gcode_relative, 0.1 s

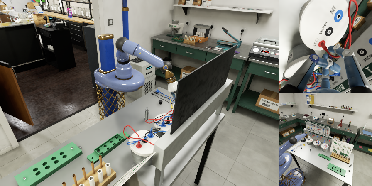R 694 -99 162, 55 2 -84, 84 0 55, 25, tips 0 28 102, 14 8 147, -15 8 146. Base. Camera 1104 -984 794, -56 65 -51, 75 66 2

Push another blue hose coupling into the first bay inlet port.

G91 G1 X-18.3 Y10.3 Z5.1 A0.2 B1.2 C-0.6 S25.3
